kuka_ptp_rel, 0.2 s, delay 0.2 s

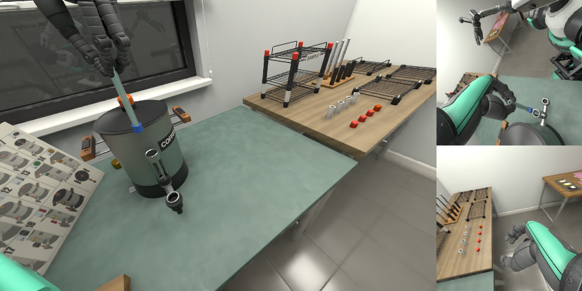R joints 151 66 -105 94 -104 82 -75, 622 -373 1134, 54 37 -76, 43 -89 -12, 34, tips 15 23 125, 24 71 126, 7 71 125, -10 40 66, -21 39 60. L joints 144 74 -84 97 138 -102 -39, 400 286 1138, 4 -1 -100, -13 99 -2, 1, tips 15 -38 124, 24 -52 125, 7 -56 125, -10 -43 56, -22 -42 51. Torso joints 136. Base. Head 20 24. Camera 208 32 1180, 71 31 -63, 33 -94 -9

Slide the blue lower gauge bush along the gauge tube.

R: PTP_REL {A1 -2.73, A2 2.97, A3 1.45, A4 5.32, A5 2.13, A6 -6.51, A7 4.33}
R: GRIP(29.2)
R: SET_thumb({thumb_x 0.3, thumb_y -0.9, thumb_z -0.4})
R: SET_middle({middle_x 0.0, middle_y -1.0, middle_z -0.3})
R: SET_ring({ring_x 0.2, ring_y -0.6, ring_z 0.9})
R: SET_little({little_x -0.1, little_y -1.0, little_z 0.8})
L: PTP_REL {A1 -2.09, A2 0.03, A3 -0.33, A4 -1.18, A5 1.15, A6 3.26, A7 0.13}
L: GRIP(0.0)
